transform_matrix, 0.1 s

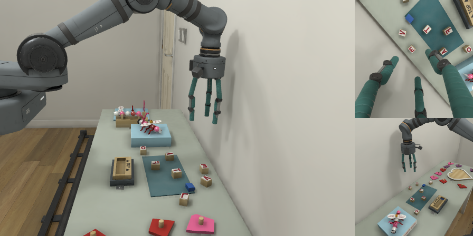R 668 81 214, 0 0 -100, -100 -8 0, 72. Camera 419 -780 508, 17 93 -32, 99 -16 5
matrix: 0.080 -0.997 -0.002 0.668 -0.997 -0.080 -0.003 0.081 0.003 0.002 -1.000 0.214; gripper: 0.072

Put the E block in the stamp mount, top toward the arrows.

matrix: 0.078 -0.997 -0.001 0.668 -0.997 -0.078 -0.002 0.082 0.002 0.001 -1.000 0.214
